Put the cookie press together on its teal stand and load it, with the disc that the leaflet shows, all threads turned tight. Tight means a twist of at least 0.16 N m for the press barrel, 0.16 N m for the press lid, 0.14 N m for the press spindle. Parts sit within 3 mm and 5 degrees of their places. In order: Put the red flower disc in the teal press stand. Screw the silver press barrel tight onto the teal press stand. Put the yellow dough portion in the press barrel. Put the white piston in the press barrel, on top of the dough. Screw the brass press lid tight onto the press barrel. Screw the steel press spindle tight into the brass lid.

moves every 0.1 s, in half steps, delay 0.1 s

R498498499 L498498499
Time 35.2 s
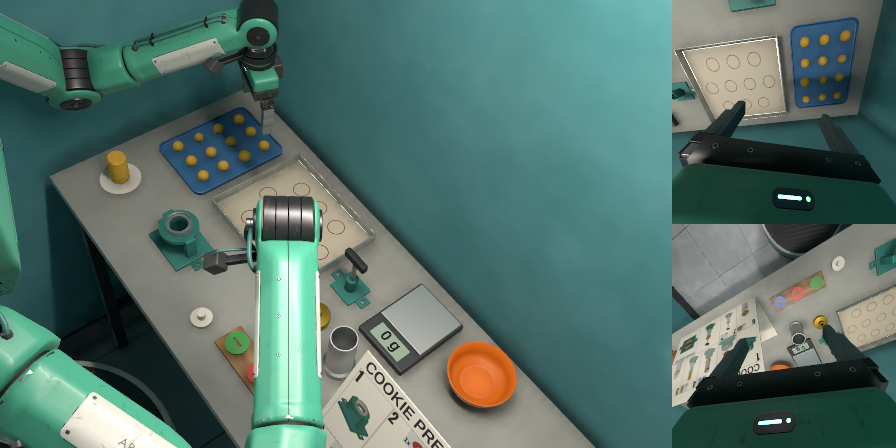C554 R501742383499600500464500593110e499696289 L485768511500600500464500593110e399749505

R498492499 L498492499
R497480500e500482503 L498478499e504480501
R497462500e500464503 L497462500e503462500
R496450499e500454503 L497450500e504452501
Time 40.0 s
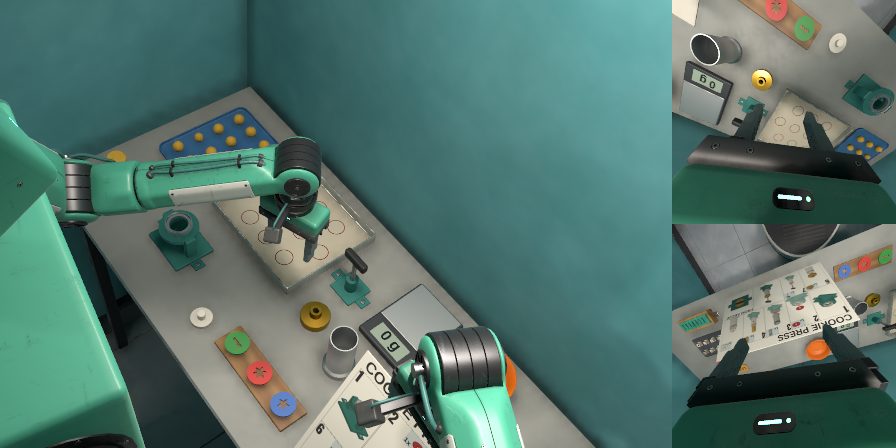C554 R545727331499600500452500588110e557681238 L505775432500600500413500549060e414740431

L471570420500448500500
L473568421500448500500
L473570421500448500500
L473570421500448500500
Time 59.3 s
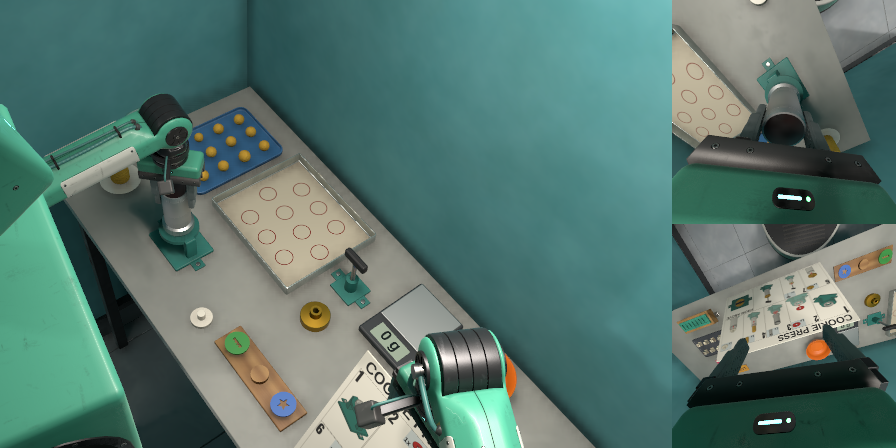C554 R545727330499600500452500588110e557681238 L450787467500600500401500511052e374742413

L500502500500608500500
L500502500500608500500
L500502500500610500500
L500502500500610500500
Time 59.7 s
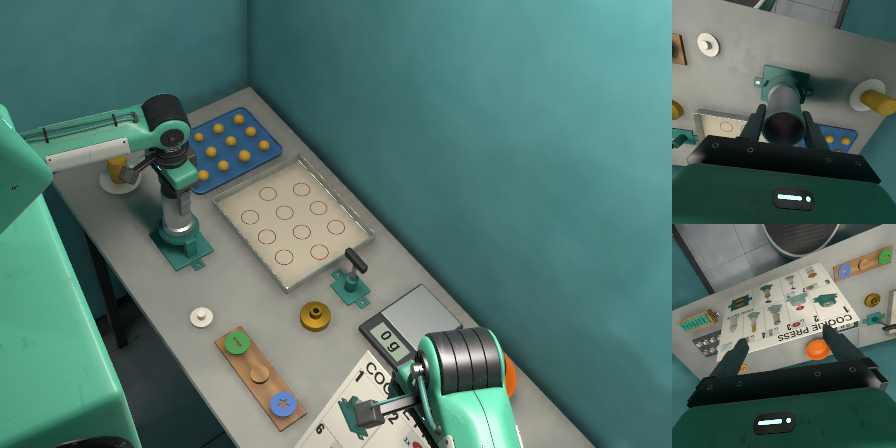C554 R545727331499600500452500588110e557681238 L450788467500600500446500584052e365731428

L500502500500610500500
L500502500500608500500
L500502500500608500500e495450551
L500502500500608500500
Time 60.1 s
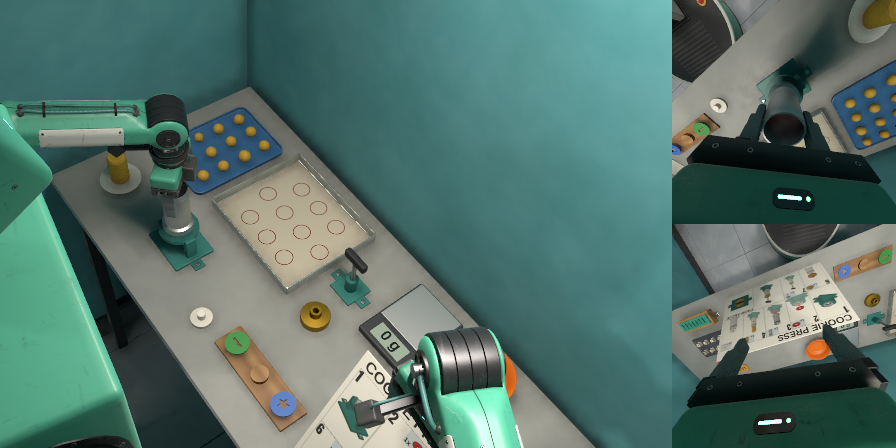C554 R545727331499600500452500588110e557681238 L450788467500600500521500598052e361719442

L500502500500610500500
L500502500500610500500
L500502500500610500500e508458538
L500502500500610500500
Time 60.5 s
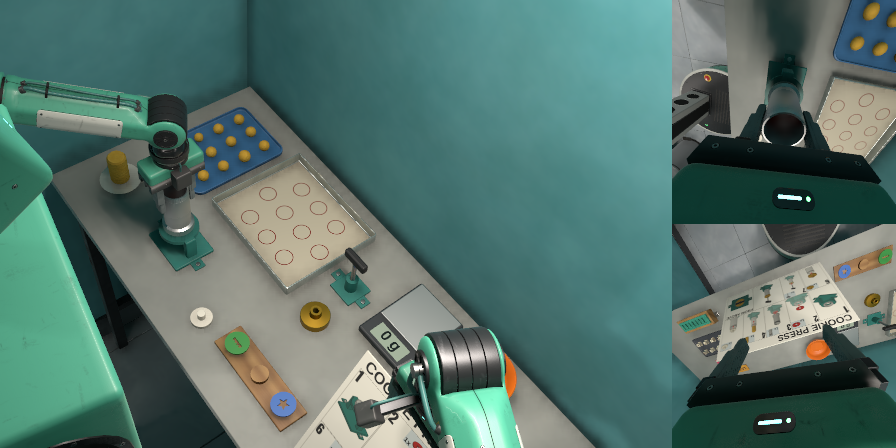C554 R545727331499600500452500588110e557681238 L450788467500600500585500553052e361708452

L500502500500608500500
L500502500500608500500
L500502500500610500500e510476521
L500502500499608499500
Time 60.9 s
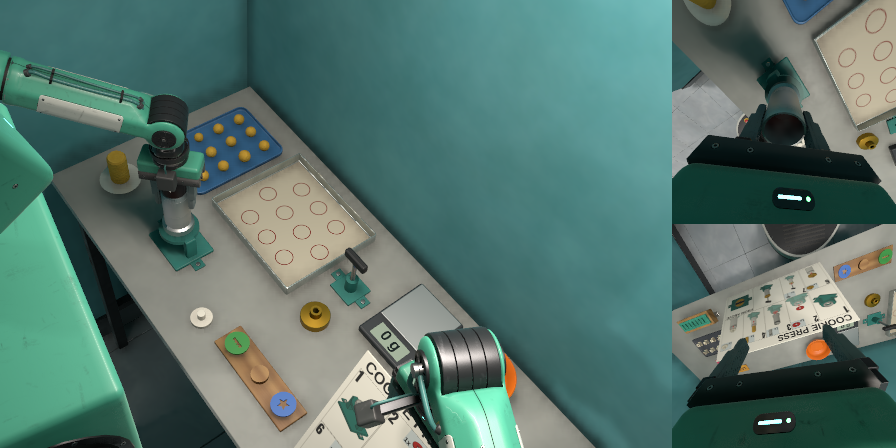C554 R545727331499600500452500588110e557681238 L450788467500600500598500478052e363700459

L500502500499608499500
L500502500499608499500
L500502500499610499500
L500502500499602499500
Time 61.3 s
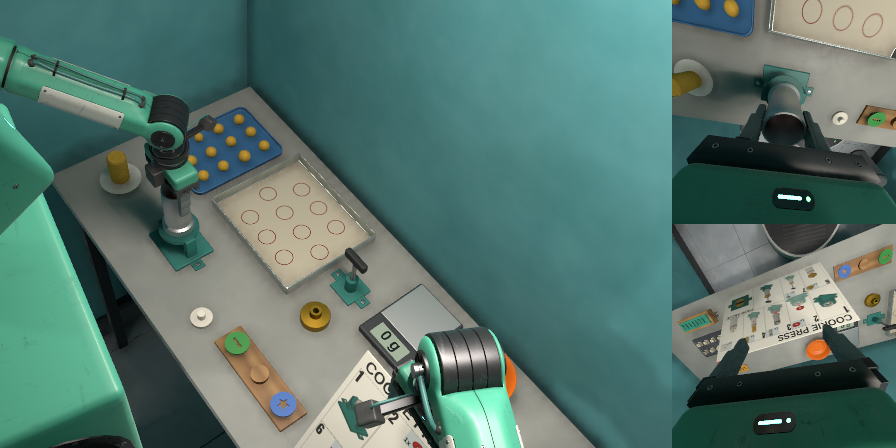C554 R545727331499600500452500588110e557681238 L450788467500600500561500421052e365694463

L500502500499566499500
hold
hold
hold
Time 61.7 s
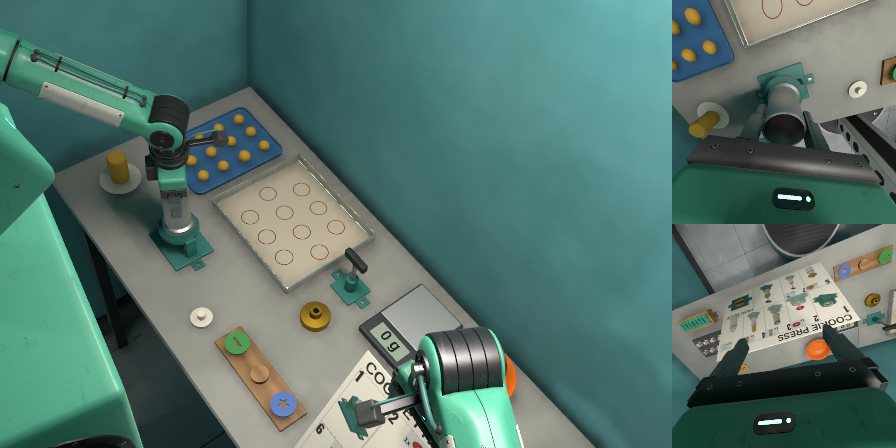C554 R545727331499600500452500588110e557681238 L450788467500600500517500402052e366692465

L499498499500500500500
hold
hold
hold
L499496499
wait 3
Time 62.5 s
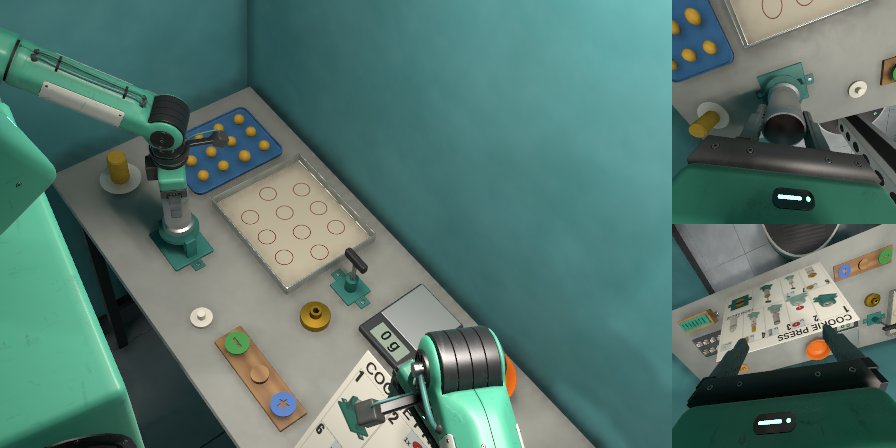C554 R545727331499600500452500588110e557681238 L450788467500600500517500402052e366691465

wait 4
L499498499500500500512
hold
hold
hold
L498498496500496500500
